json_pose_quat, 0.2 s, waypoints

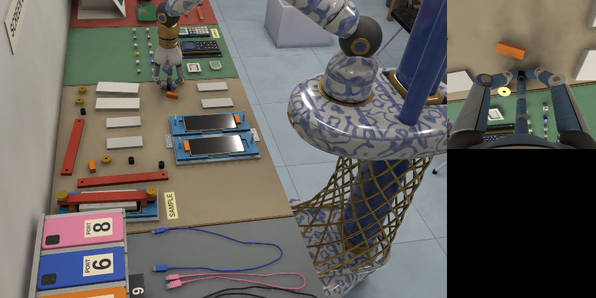R 544 -274 19, 0 -1 -100, 76 -65 0, 17, tips 0 -16 147, 15 9 147, -14 8 147. Base. Camera 670 1032 892, -19 -73 -66, -98 19 7
{"arm": {"position": [0.544, -0.274, 0.019], "rotation": [0.003, 0.908, 0.419, -0.001], "gripper": 0.017, "thumb": [0.000, -0.016, 0.147], "index": [0.015, 0.009, 0.147], "middle": [-0.014, 0.008, 0.147]}, "base": [0.000, 0.000, 0.000]}

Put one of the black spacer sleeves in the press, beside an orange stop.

{"arm": {"gripper": 0.011, "thumb": [0.000, -0.015, 0.146], "index": [0.013, 0.008, 0.146], "middle": [-0.012, 0.007, 0.146]}}
